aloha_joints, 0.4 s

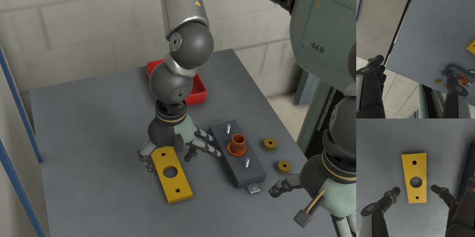R joints 123 21 -120 97 -69 28 7, 550 -114 51, 1 0 -100, -92 40 -1, 65, tips 0 -42 145, 23 103 129, 0 41 146, -23 102 129. L joints 144 27 -129 99 -75 44 -119, 523 200 183, 0 0 -100, 0 -100 0, 126, tips 0 76 145, 23 -74 147, 0 -74 147, -23 -74 147. Torso joints 604. Base. Camera 915 284 785, -47 -48 -74, -73 68 2
[2.509, 0.475, -2.250, 1.719, -1.303, 0.771, -2.080, 1.00, 0.000, 0.076, 0.145, 0.023, -0.074, 0.147, 0.000, -0.074, 0.147, -0.023, -0.074, 0.147, 2.147, 0.360, -2.100, 1.687, -1.200, 0.485, 0.121, 0.52, 0.000, -0.042, 0.145, 0.023, 0.103, 0.129, 0.000, 0.041, 0.146, -0.023, 0.102, 0.129, 0.604, 0.000, 0.000, 0.000]

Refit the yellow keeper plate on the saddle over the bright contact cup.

[2.509, 0.474, -2.250, 1.719, -1.303, 0.771, -2.079, 1.00, 0.000, 0.076, 0.145, 0.023, -0.074, 0.147, 0.000, -0.074, 0.147, -0.023, -0.074, 0.147, 2.115, 0.357, -2.130, 1.706, -1.150, 0.444, 0.147, 0.50, 0.000, -0.040, 0.145, 0.023, 0.103, 0.129, 0.000, 0.039, 0.146, -0.023, 0.102, 0.129, 0.604, 0.000, 0.000, 0.000]
